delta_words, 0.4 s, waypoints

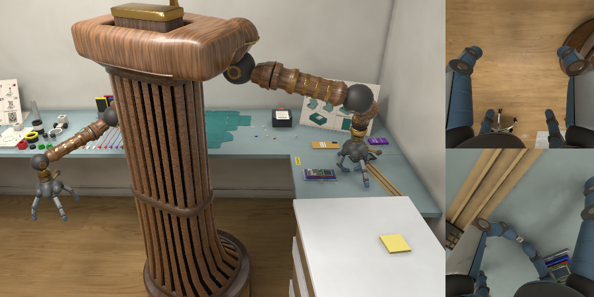R 608 1082 1517, 0 100 0, -98 0 -18, 24, tips 0 -22 163, 145 0 157, 0 22 163, -144 0 160. L -909 1204 1449, 0 100 0, 75 0 66, 195, tips 0 110 179, 110 0 179, 0 -110 179, -110 0 179. Base. Camera 1866, -2 52 85, 100 4 0

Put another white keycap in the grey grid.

R up 1 close 11t500506500i500500500m500495500r498500498 B500500500
